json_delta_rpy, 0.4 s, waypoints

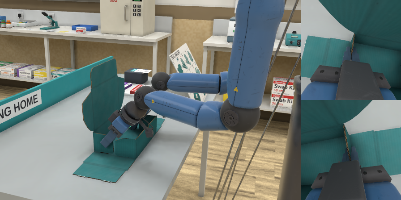R 499 -158 21, 50 -1 -87, -2 -100 0, 7. L 515 75 48, 62 -2 -78, -2 -100 1, 7. Base. Camera 84 1049 546, 26 -91 -31, -96 -28 2

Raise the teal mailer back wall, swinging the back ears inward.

{"right": {"position": {"x": -1.2, "y": -0.3, "z": -1.3}, "rotation": {"roll": 0.0, "pitch": -0.4, "yaw": 0.0}, "grip": 0.00}, "left": {"position": {"x": 0.3, "y": -0.2, "z": 6.8}, "rotation": {"roll": 0.0, "pitch": 0.4, "yaw": 0.0}, "grip": 0.34}}
